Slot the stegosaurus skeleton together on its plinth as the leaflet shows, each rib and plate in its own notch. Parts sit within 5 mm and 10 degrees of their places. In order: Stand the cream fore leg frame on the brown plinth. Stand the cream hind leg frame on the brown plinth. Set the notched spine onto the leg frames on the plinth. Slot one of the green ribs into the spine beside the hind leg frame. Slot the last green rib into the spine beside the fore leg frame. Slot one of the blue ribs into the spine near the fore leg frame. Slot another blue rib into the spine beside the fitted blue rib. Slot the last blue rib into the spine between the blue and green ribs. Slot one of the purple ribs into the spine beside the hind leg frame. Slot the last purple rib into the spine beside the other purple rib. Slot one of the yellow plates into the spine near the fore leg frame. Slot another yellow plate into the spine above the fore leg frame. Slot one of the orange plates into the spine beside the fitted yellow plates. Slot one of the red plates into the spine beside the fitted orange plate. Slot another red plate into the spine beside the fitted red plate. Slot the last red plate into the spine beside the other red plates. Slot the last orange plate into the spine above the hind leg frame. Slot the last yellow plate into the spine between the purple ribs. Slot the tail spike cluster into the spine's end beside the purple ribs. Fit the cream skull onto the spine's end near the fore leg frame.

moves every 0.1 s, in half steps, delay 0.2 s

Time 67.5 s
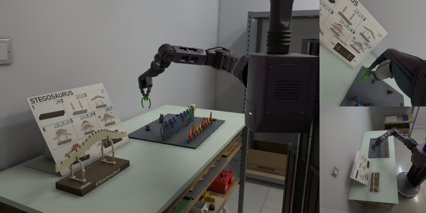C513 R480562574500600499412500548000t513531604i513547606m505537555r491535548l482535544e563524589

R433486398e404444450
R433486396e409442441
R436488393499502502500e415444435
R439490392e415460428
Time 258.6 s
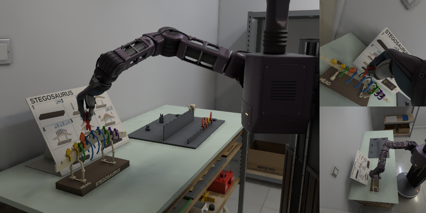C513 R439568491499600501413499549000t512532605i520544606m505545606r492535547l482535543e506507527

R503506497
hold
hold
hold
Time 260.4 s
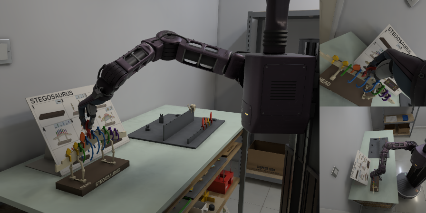C513 R439574491496600503413495548000t513532605i520544606m505545606r492536547l482535543e505510527

R503506497
R503504497
hold
hold
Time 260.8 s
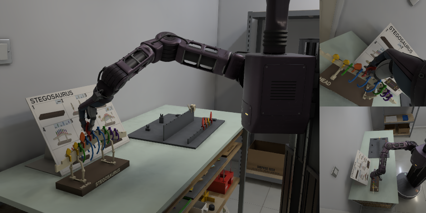C513 R439575491496600503413495548000t513532605i520544606m505545606r492536547l482535543e505511527

R501500498
hold
hold
Rt501506498i499498499m500497499
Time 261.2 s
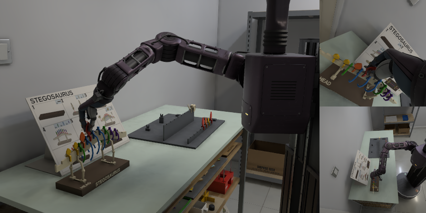C513 R439576491496600503413495548000t513532604i520544606m505545606r492536547l482535543e505511527

Rt500500501i500499500m500499500
Rt500498500i500502500m500502500
Rt500496500i500504500m500505500
Rt500493499i501512501m500509500r500500501l500500501
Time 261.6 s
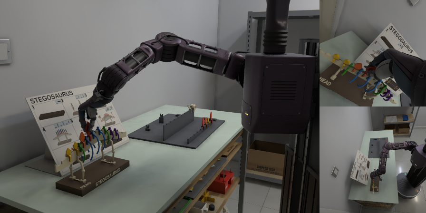C513 R439576491496600503413495548002t512531605i520545606m505545606r492536547l482535543e505511527

Ri500508500m500507500r500499504l501498502
Rt500497500m500504500r500499503l500499504
Ri499500499r500498505l500499503
Rr500500503
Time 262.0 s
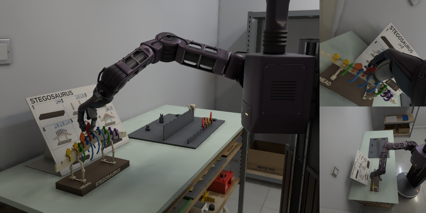C513 R439576491496600503413495548016t512525604i521554606m505553606r492535549l482534544e505511527

Rt500501500i500499500m500499500r499500503l500500503
Rr500500502
hold
Rr500500501
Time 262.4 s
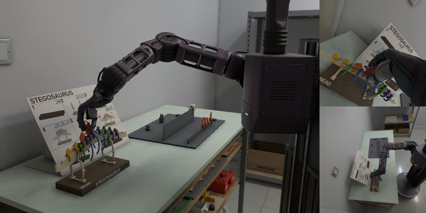C513 R439576491496600503413495548016t512525605i520553606m505553606r492535553l482533548e505511527

Rr500500501l500500501
hold
R504498499
hold
R504498499
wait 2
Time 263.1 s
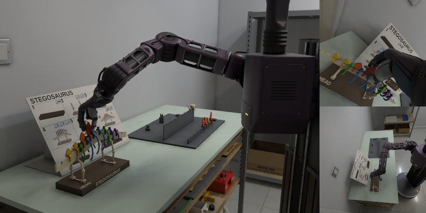C513 R439576491496600503413495548015t512525605i520553606m505553606r492534555l482533550e505511527

R503494497
R503486497
R502464499e508476500
R503444505
R506430527
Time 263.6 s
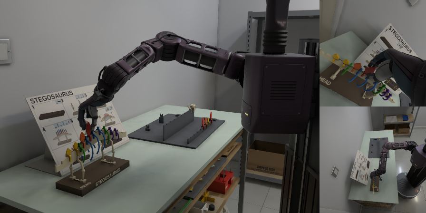C513 R440573491496600503413495548015t512525605i520553606m505553606r492534555l482533550e505509527

R513430552
R521446584
R525466602e545476587
R531486610e549486592
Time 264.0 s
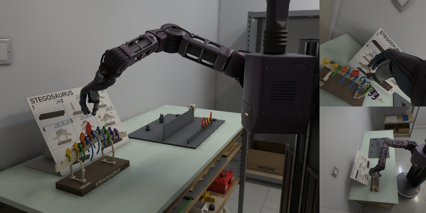C513 R441561498496600503413495548015t512525605i520553606m505553606r492534555l482533550e509503532

R537496612501500498500e554496592
R542502609e558504591
R546506608499500498500e563510588
R551510606e569516588
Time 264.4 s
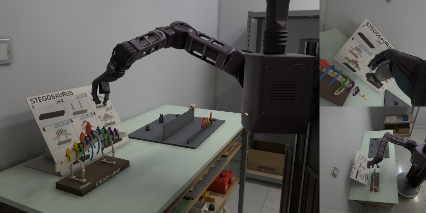C513 R448559522496600503412495548015t512525605i520553606m505553606r492534555l482533550e521501554

R555514602e573522583
R559514602e579528578
R563516596501500498500
R567518596e589554573
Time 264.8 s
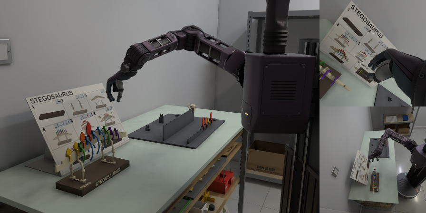C513 R458561543497600502412496548015t512525605i520553606m505553606r492534555l482533550e535505571

R570520592
R575522590
R576522586499498498500
R580522581
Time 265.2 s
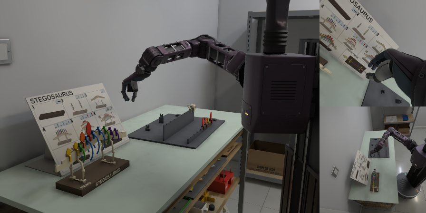C513 R472565562497600502412497548015t512525605i520553606m505553606r492534555l482533550e553516584

R584524580
R585524576
R589524573
R590524569e604570494
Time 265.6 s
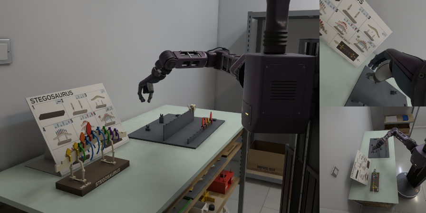C513 R486569577498600501412498547015t512525605i520553606m505553606r492534555l482533550e569527589

R594526568501500498500e601556485
R595526566e601538478
R598526563e599532471
R599526559501500498500e594530466
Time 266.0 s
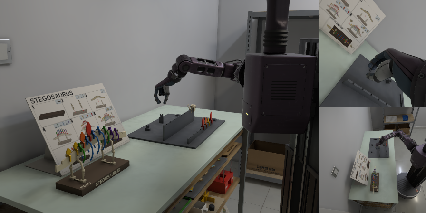C513 R506575593498600501412498547015t512525605i520553606m505553606r492534555l482533550e594543587

R600528556e585532461
R599530553499500498500e577530459
R599530551e574524456
R601530547e564524455
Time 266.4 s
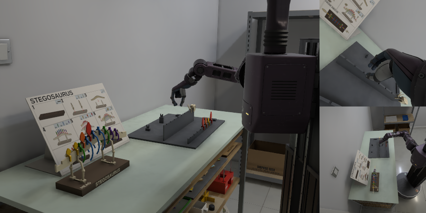C513 R524580603499600501412499547015t512525605i520553606m505553606r492534555l482533550e608548582

R601534545e560522454
R591534538e548518458
R576534532e535512467
R552534520501500498500e524510476
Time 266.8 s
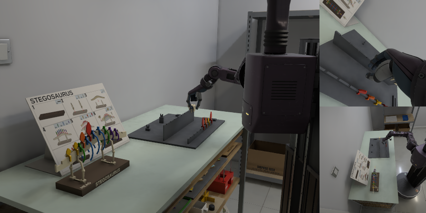C513 R546587613499600500412499547015t512525605i520553606m505553606r492534555l482533550e624553571

R534532512e513510485
R515526505e504510493
R504520501
R499512498
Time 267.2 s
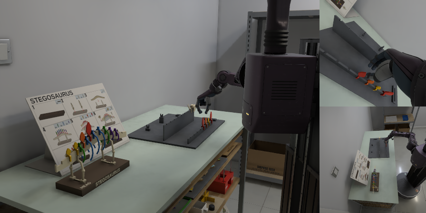C513 R554593617500600500412500547015t512525605i520553606m505553606r492534555l482533550e628555567

R497506497
hold
hold
hold
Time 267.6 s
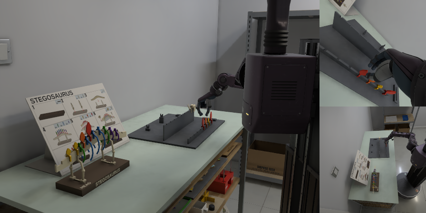C513 R554595617500600500412500547015t512525605i520553606m505553606r492534555l482533550e628556567

R498498499
R498500499
R498506499
R497512497
R495518496
R492524498
R494526498
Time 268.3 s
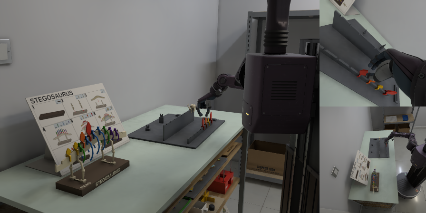C513 R554597617500600500412500547015t512525605i520553606m505553606r492534555l482533550e628557566

R497526497
R499526498
R499524498e495514496
R498518499e494514498
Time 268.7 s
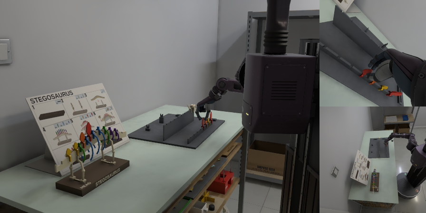C513 R553602617500600500412500547015t512525605i520553606m505553606r492534555l482533550e627558566

hold
R499502498
R499500498
Rt500506500i500494500m500494500
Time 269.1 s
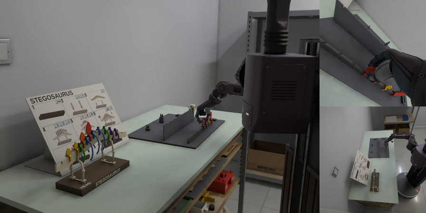C513 R553605617500600500412500547015t512525605i520553606m505553606r492534555l482533550e627560566

hold
Rt500506500i500493500m500494500
Rt500506500i500493500m500494500
Rt500505500m500494500
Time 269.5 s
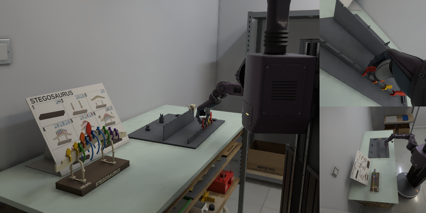C513 R554605617500600500412500547005t512530605i520548606m505548606r492534555l482533550e627560566

Rt500503499i499497499m500498499
Rt501509496i498496498m499497497r500500499l501500499
Rt502511496m499497497r500500497l501500498
Rt502511496
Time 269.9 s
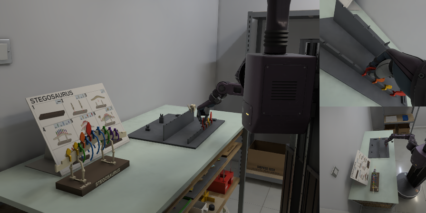C513 R553605617500600500412500547001t512531606i521545606m506545607r492534555l482533550e627560566

Rt501511497i499494498m500494498l501500498
Rr500500498l500500498
Rr500500498
hold
